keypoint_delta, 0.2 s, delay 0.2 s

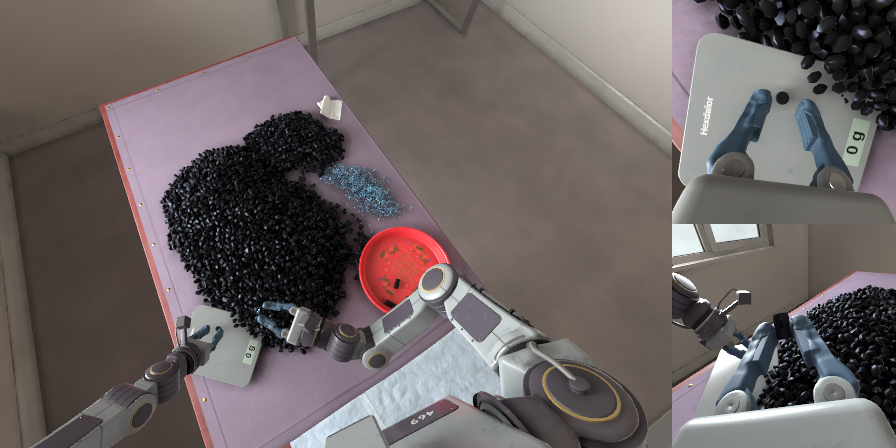R -152 639 49, -94 -5 33, 34 -16 93, 12. L -329 790 9, 13 84 52, 97 0 -24, 22. Base. Camera 1572, 0 93 38, 100 0 0

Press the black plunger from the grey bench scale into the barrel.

R500500500504498512495502489 L503518511500500500500500500 B500500500
